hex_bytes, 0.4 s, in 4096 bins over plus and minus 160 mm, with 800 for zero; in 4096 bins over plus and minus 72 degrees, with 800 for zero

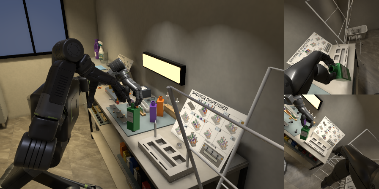R -138 305 700, 0 100 0, 86 0 50, 96, tips 15 -12 123, 21 106 124, 4 106 125, -13 107 122, -28 104 102. L -59 466 1030, -3 98 -18, -90 6 44, 17, tips 14 -31 124, 23 -63 125, 5 -64 125, -10 -43 56, -22 -42 51. Base. Camera 736, -1 37 93, 100 2 0

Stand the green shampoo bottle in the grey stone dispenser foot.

80080580080080080000080080080080080080080080080080080080080080080066C3838AA7B275D960FA8800800800800800800800800800800800800800800800800800800
